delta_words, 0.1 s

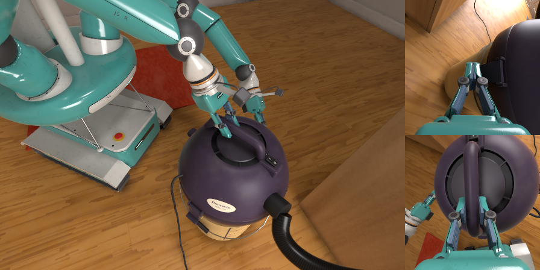R 73 401 336, 44 89 -13, -64 21 -74, 20. L 230 587 467, 29 56 -78, -53 -59 -61, 0. Camera 938, 1 79 61, 100 -1 0

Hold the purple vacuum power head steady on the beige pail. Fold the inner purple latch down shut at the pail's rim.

R right 0 tipaway 0 close 20 L left 6 down 8 near 7 tipaway 0 open 1
